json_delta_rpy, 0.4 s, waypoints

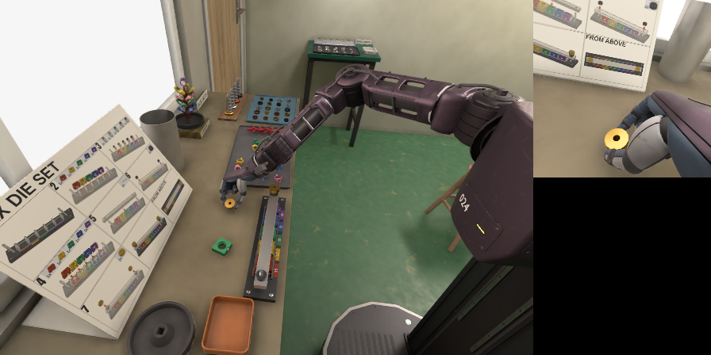R 592 -174 23, 14 45 -88, 95 -32 -1, 13, tips 13 21 104, 13 56 105, 6 38 53, -8 35 47, -18 35 43. Camera 444 370 568, 7 -77 -63, -99 -12 3

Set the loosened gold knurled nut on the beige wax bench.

{"arm": {"position": {"x": -3.5, "y": -3.2, "z": -5.0}, "rotation": {"roll": 18.1, "pitch": -6.2, "yaw": -0.1}, "grip": 0.00, "thumb": {"thumb_x": 1.0, "thumb_y": 12.3, "thumb_z": -2.9}, "index": {"index_x": 1.7, "index_y": -12.1, "index_z": -3.2}, "middle": {"middle_x": 0.0, "middle_y": 0.0, "middle_z": -0.1}, "ring": {"ring_x": -0.1, "ring_y": -0.8, "ring_z": 0.7}, "little": {"little_x": 0.2, "little_y": 0.1, "little_z": 0.1}}}
